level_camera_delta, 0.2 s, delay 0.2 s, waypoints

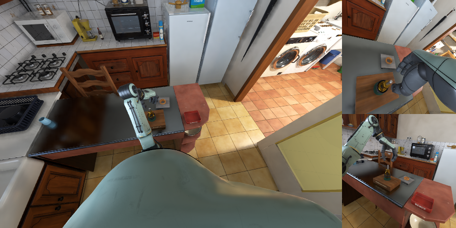R -158 619 517, 0 100 0, 52 0 85, 43, tips 20 25 149, 27 87 150, 5 88 149, -16 88 145. Camera 852, 0 82 57, 100 0 0

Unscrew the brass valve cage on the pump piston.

R495510500500499500501t500499500i500501500m500500500r500500500
